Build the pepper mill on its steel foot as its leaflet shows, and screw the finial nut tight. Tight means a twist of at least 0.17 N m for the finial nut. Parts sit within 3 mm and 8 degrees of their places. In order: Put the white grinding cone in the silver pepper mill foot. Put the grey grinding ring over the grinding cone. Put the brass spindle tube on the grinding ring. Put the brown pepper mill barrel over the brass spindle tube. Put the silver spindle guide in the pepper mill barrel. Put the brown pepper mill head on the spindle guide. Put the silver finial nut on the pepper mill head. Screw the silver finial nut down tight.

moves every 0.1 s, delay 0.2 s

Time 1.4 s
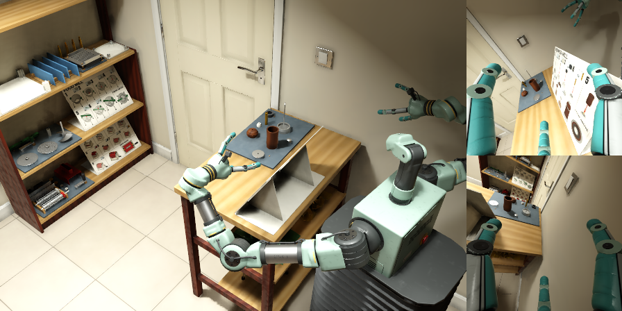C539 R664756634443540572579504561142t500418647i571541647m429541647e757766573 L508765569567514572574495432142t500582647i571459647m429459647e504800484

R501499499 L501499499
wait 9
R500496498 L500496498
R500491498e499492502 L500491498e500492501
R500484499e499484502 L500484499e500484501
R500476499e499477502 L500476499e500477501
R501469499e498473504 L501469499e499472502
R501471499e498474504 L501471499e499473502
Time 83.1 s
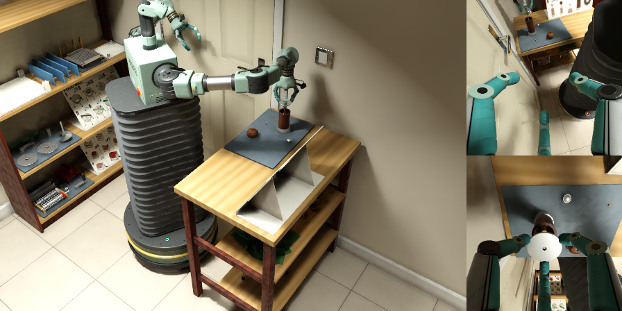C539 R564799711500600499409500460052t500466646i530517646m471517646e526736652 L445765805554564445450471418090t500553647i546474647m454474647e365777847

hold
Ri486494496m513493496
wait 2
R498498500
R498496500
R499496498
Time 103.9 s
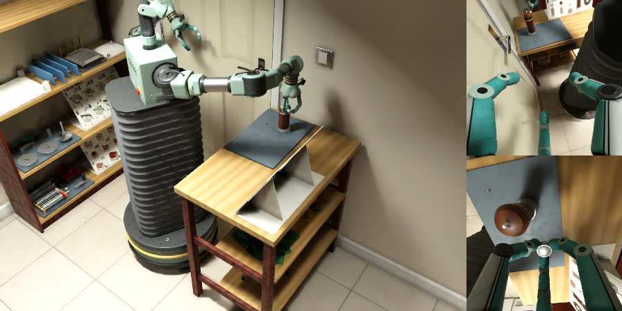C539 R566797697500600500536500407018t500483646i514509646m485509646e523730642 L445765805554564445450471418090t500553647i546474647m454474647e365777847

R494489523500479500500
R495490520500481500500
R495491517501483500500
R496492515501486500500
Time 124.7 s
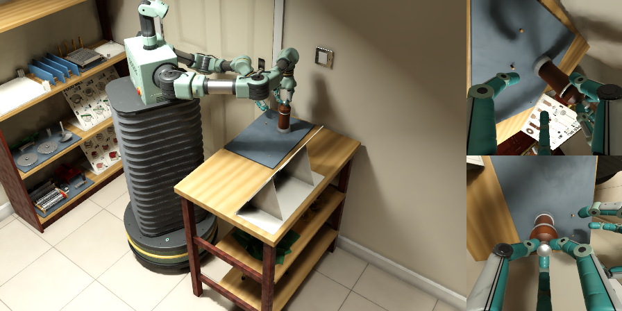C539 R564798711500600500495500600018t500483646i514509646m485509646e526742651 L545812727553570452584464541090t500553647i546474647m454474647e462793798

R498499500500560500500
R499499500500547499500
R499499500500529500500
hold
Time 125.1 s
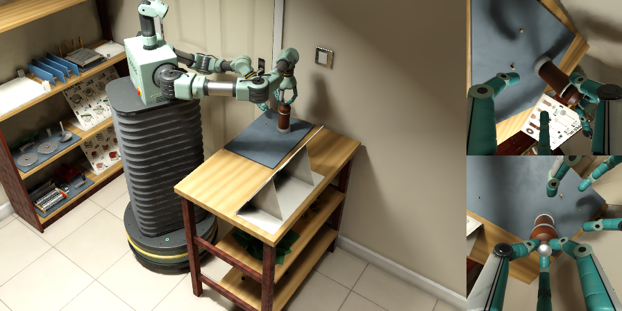C539 R564798711500600500563500578018t500483646i514509646m485509646e526745652 L545812727553570452584464541090t500553647i546474647m454474647e462793798

R498499500500505500500
hold
hold
hold
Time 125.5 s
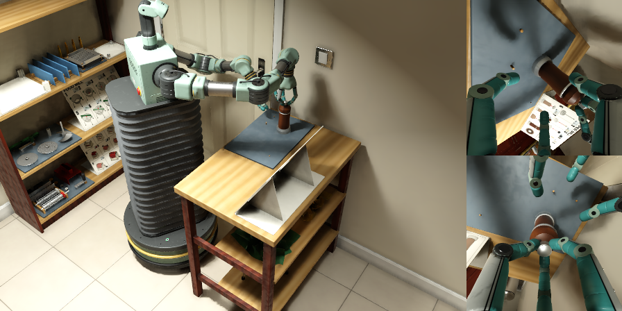C539 R564798711500600500572500569018t500483646i514509646m485509646e526746652 L545812727553570452584464541090t500553647i546474647m454474647e462793798

hold
hold
L499498501
hold
R499499500
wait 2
Rt500513494i482490490m516491491 L501499498
R499499500500499500500t500505498i493496497m506497497 L505499494
R499499500500496500500t500499500i501500500m499500500 L511501489
R499500500500490500500t500498500i502501500m498501500 L515502485
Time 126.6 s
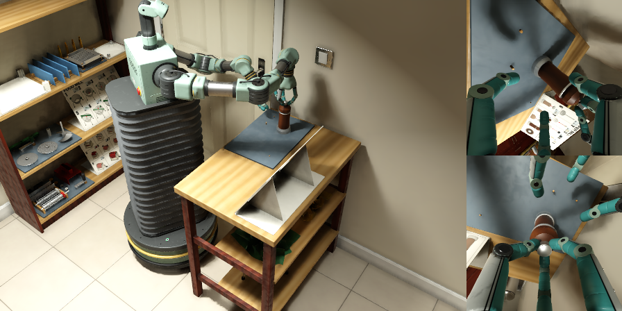C539 R564798711500600500572500570019t500483646i515509646m485509646e526746652 L546812727553570452584464541090t500553647i546474647m454474647e463793797

R499499500500474500500t500497500i502501500m498502500 L519505482e514492478
R498498500500458500500i502501500m498502500 L521507480e515489477
R498497501500443499500t500498500 L522510480e515489475
R498497501500435499500i501500499 L521511480
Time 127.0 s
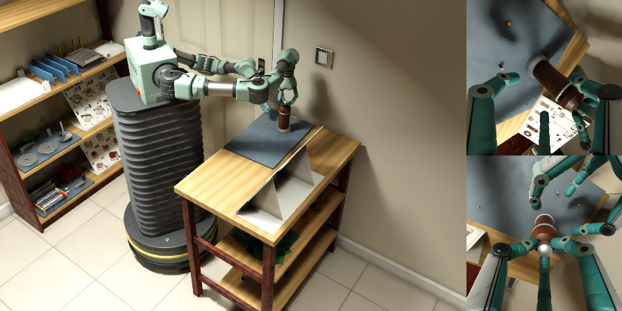C539 R564799711499600500552500585025t500480646i518511647m483511646e526745652 L553814721553570452584464540090t500553647i546474647m454474647e467791791

R498498501500431500500i500500499 L518512483
R498498500500429500500t500499500i501500500m499500500 L516511485
R498498500500429500500t500498500 L512509489e508493482
R498498501500428500500m498500500 L508507492e507492488
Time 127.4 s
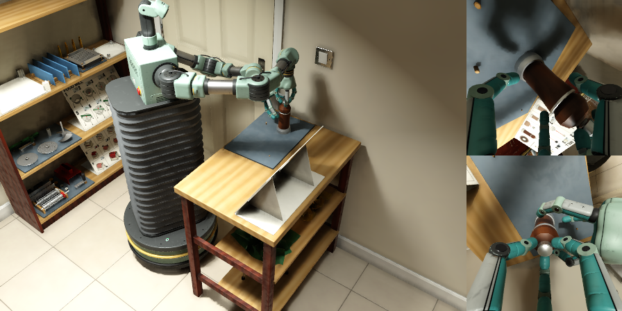C539 R564798711500600500478500598027t500479646i518511646m482512646e526741651 L560819715553570452584464540090t500553647i546474647m454474647e470789782

R498498501500428500500i501500500
R498498501500428500500 Lt500496500i497502500m503502500
R498498500500429500500 Lt500488500i490506500m510506500
R498498500500429500500 Li490506500
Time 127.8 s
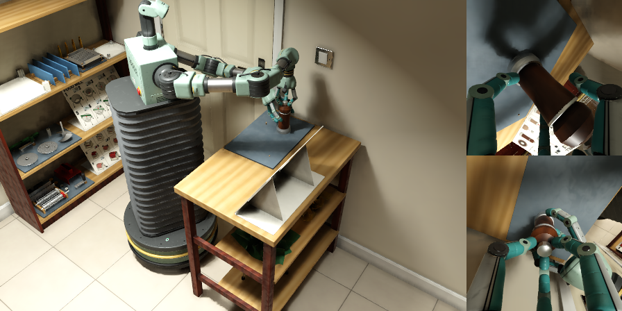C539 R564798711500600500408500540030t500477646i520511646m480512646e526737652 L562821713553570452584464541087t500551647i545474647m455475647e472787780

R498498500500429500500 Lt500488500i490506500m510506500
R498499501500429500500 Lt500496500i497502500m503502500
R498498501500428500500 Lt500498499i495502499m504502499
R498499500500428500500t500500501m500502501 L499498500t500498498i493503498m505502498
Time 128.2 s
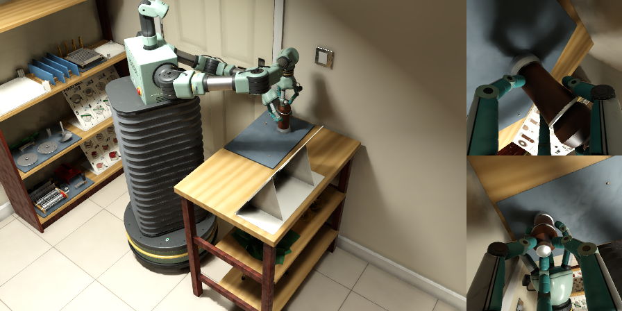C539 R564798711500600500409500460029t500477646i520511646m480510646e526734652 L562821713554570452584463541066t500540647i537479647m465480647e471787780

R498499500500428500500m499502501 Lt500494499i490505498m508504498
R499498500500429500500 Lt500494499
R498499500500429500500 Lt500494499i490506498m507504499
R499498500500429500500 Lt500494499i488507498m507505499
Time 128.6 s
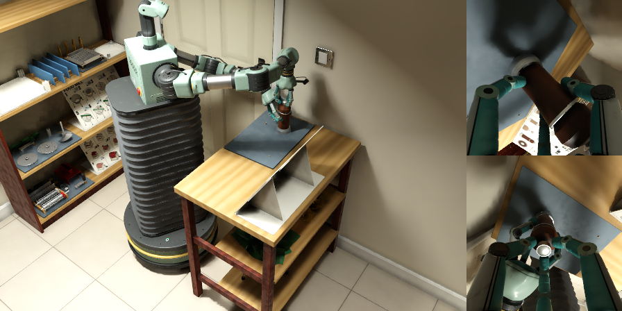C539 R564798711500600500459500409030t500477647i520511646m480512647e525731652 L562821713553570452584464541062t500538646i536479646m467481646e472787780

R498498500500428500500 Lt500493499m509506498
R498498500500428500500 Lt500492498i486508497m510506497
R498498500500428501500 Lt500491498i485509497m511507497
R499499500500429501500 Lt500490497i484509496m512507496
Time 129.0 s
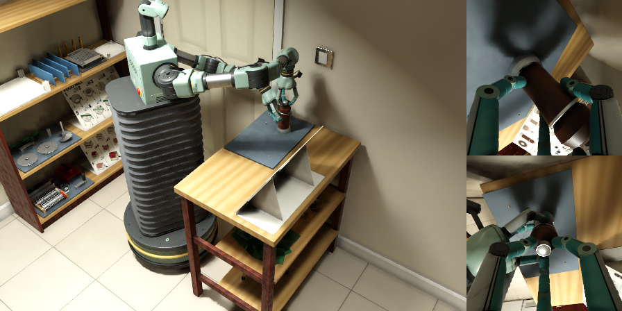C539 R564798711500600500540500408030t500477647i520511646m480512647e525729653 L562821713553570452584464541061t500538646i535479647m468481646e472787779

R499499500500429500500
R499499501500431500500
R498498500500440500500
R498498501500453500500 Lm512508496
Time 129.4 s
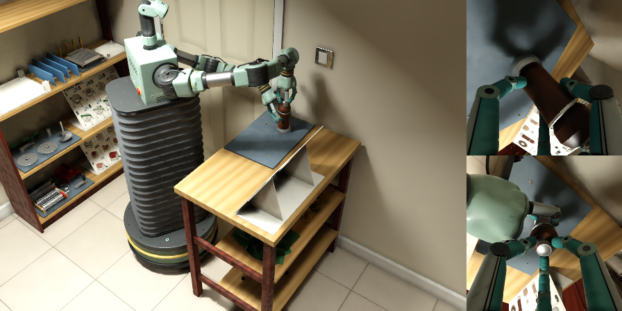C539 R564798711500600500594500467030t500477647i520511646m480512647e525727653 L562821713553570453584464540060t500537646i535480646m468481646e472787779

R498498500500471500500
hold
R498499500500495500500
hold
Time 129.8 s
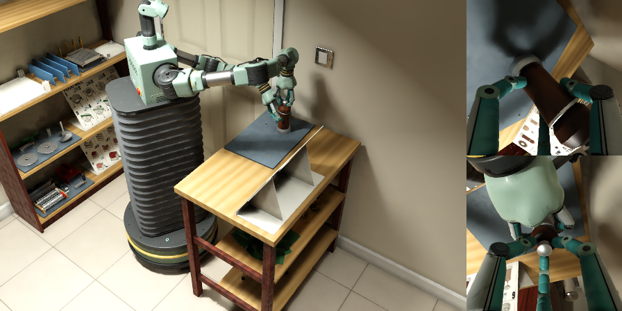C539 R564798711500600500600500509030t500477647i520511646m480512647e525726653 L562821713553570453584464540060t500537646i535480646m468481646e472787779

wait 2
R499498500
Rt500505500i497498501m504498500
R499498501t500506500m504497500
R498497502t500506500i496498500m505497500
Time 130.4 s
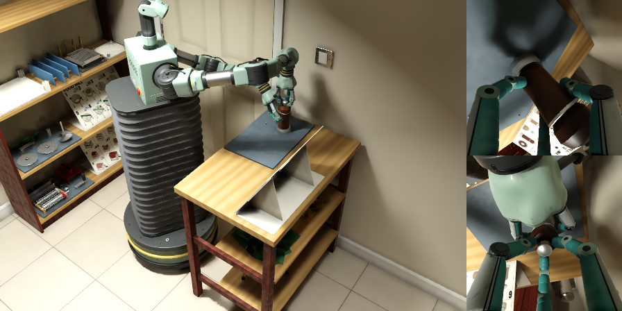C539 R564798711500600500600500510029t500478647i519511646m480512647e525726653 L562821713553570453584464540060t500537646i535480646m468481646e472787779

R498497502500501500500t500501500i495497500m505497500
Rt500508496i490494495m509495496
R499498501500502500500t500515492i483490489m517490489
R498498501500502500500t500517491i481489487m519489487
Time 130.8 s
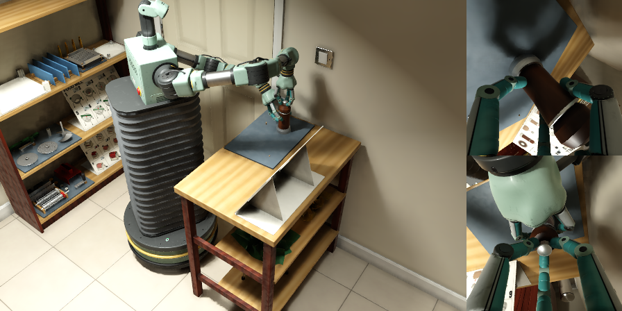C539 R564798711500600500600500509021t500481647i516509647m484509647e525726654 L562821713553570453584464540060t500537646i535480646m468481646e472787779

R498498501500504500500t500514493i484491490m517490489
R498497501500508500500t500515493i482490490m518489489
R498498500500523500500t500517491i480489488m521488487
R498498500500539499500i479488487
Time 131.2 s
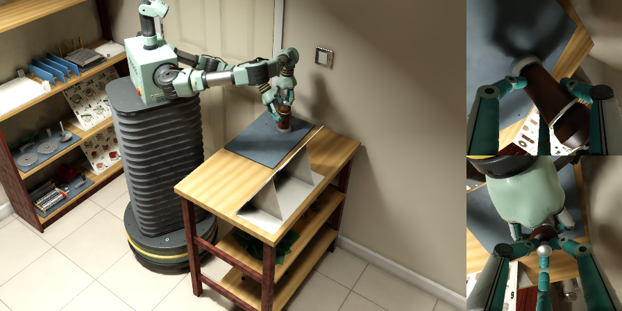C539 R564798711499600500600501505019t500483646i516509646m484509646e525726654 L562821713553570453584464541060t500537646i534480646m468481646e472787779

R499499500500554499500
R499499500500562499500i479489487
R499499500500566500500
R498498500500567500500t500514493i480492489m518488488 Lt500490498m512509496
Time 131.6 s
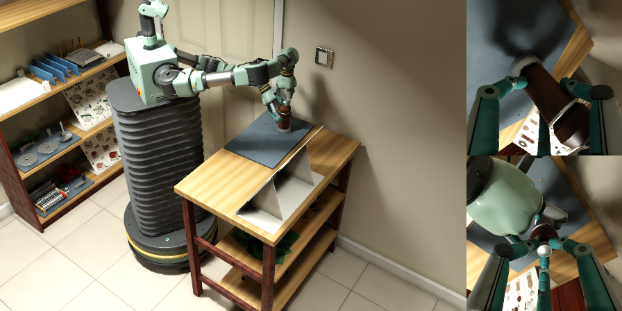C539 R564798711500600500583500445019t500484646i516507646m485510646e525728653 L562821713553570453584464540060t500537646i534480646m468481646e472787779

R498499500500568500500t500516492i478491488m520486487
R498499501500568500500t500517491i477490486m521485485
R498499500500568500500i476490486
R498498500500568500500m521484486
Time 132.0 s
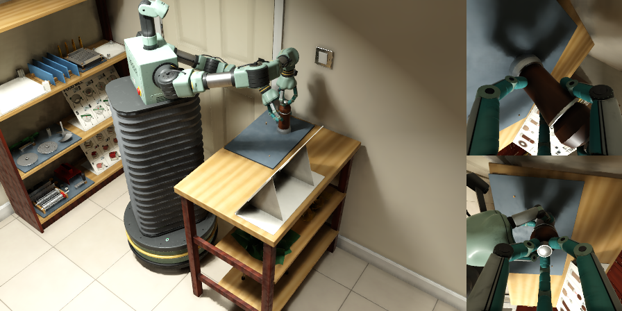C539 R564798711500600500520500402018t500484646i516508646m485510646e525729653 L562821713553570453584464540060t500538646i534480646m468482646e472787779

R498499500499568500500
R498499500499569500500t500515492i479492488m517486488
R498499501499569500500t500512494i483494491m513488491
R498499501500568499500t500513494i482493490m515487490
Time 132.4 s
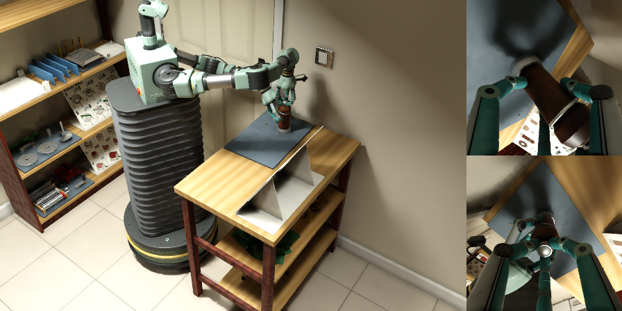C539 R564798711499600500453500412018t500483646i516508646m485510646e525731653 L562821713553570453584464540060t500538646i534480646m468482646e472787779

R498499500500568499500t500515492i479491488m518486488
R498499500500568500500t500517491i478490487m519485486
R498499501500568500500t500518491i477490486m520484485
R498499501500568500500t500519490i476489485m522483484e502514503
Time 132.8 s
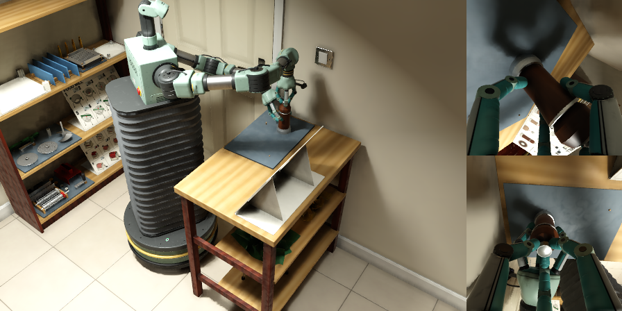C539 R564798711500600500404500472018t500483646i515509646m485509646e526734652 L562821713553570453584464540060t500538646i534480646m468482646e472787779

R498498501500568500500i475489485
R498498500500568500500
R498499500500568500500
R498499501500568500500
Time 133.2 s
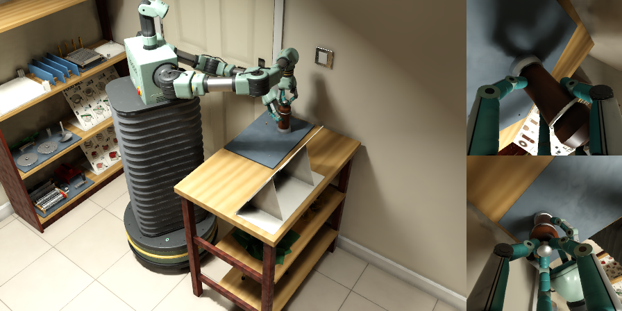C539 R564798711500600500418500557018t500484646i515508646m485509645e526738651 L562821713553570452584464540060t500538646i534480646m468482646e472786779

R498499501500563500500
R498498501500557500500
R499499501500550500500 Li486507497m511510496
R499499500500544500500i475491485m520483485
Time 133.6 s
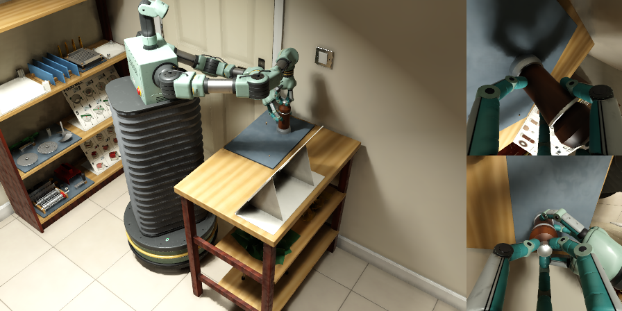C539 R564799711500600500475500597018t500484646i516507646m486509645e526741651 L562821713553570452584464540060t500538646i534481646m468482646e472786779

R499499500500538500500
R498498500500534500500i474493485
R498498501500530500500
R498498501500527500500i473494485m518480485
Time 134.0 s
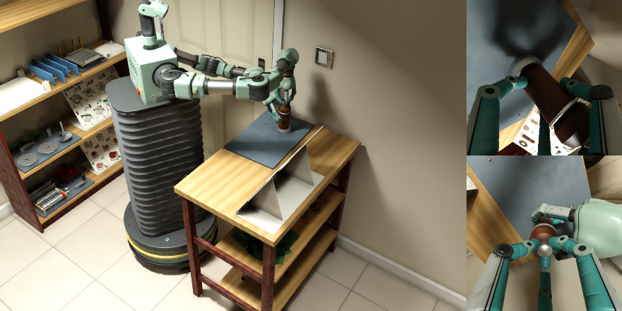C539 R564799711500600500519500598018t500484646i517506646m487511645e526743652 L562821713553570452584464540060t500538646i534481646m468482646e472786779

R498498501500524500500
R498498501500521500500i473496485m517479485
R499498501500515500500 Li485505497
hold
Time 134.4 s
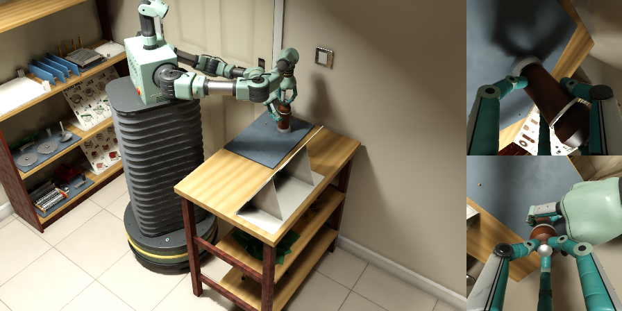C539 R564799711500600500542500591018t500484646i517506646m487511645e526744652 L562821713553570452584464540060t500537646i534481646m468482646e472787779

Ri472497485m517478485
R498499500
Rm516477485
hold
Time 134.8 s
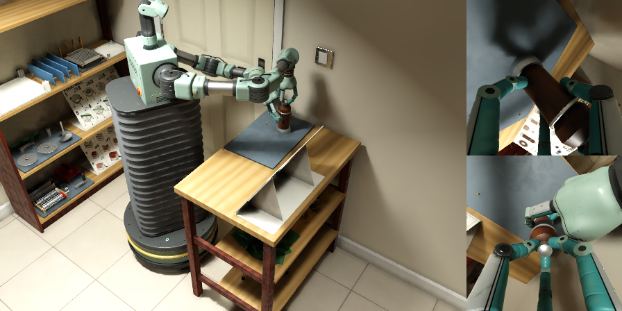C539 R564798711499600500548500588018t500483646i516507646m486510645e526744652 L562821713553570452584464540060t500537646i534481646m468482646e472786780

Rt500510496i487496494m510490494 Lt500495499i493503499m506505499
Rt500501500i500499500m501501500 Lt500501500i499500500m500501500
Rt500499500i502500500m500502500 Lt500502500i501499500m499500500
Rt500498499i502501500m498502500 Lt500503500i503498500m498499500
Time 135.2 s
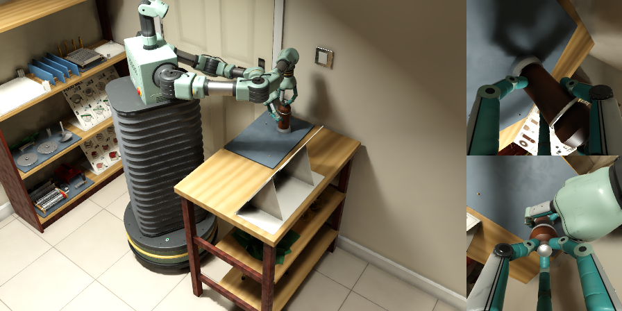C539 R564798711500600500548500588019t500482647i516507646m486510646e526744652 L562821713553570452584464540061t500538647i534481646m467481646e472786779

Rt500497499i503502500m497501500 Lt500504500i504498500m497499500
Rt500492499i506505500m493503500 Lt500508500i507496500m492496500
Rt500491500m492503500 Lt500512500i512493500m488494500
Rt500493501i504504501m494502501 Li508495500m490494500
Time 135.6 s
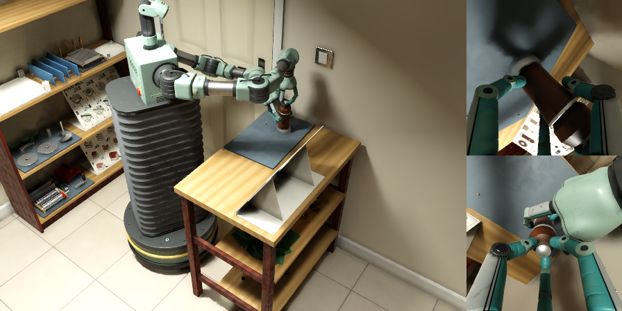C539 R564799711499600500548500588028t500478646i520509646m482513646e526744652 L562821712553570452584464540069t500543647i538479646m464479646e472787779

Rt500498501i504503501m497500501
Ri504503501
Rm499499500
Ri503502501
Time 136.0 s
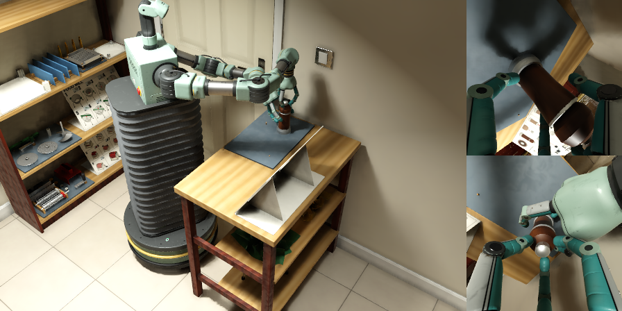C539 R564799711499600500548500588039t500472647i524514647m476514647e526744652 L562821713554569452584464541089t500552647i546474646m454474646e471787779

R498495501 L496498502
R498489501500499499500 L492496506
R497480500502497497500i502501500 L485495511
R495472499506496492500i499499500 L478493516
R493467497510495488500i499499499 L473491518
R491465496512495485500 L471489519
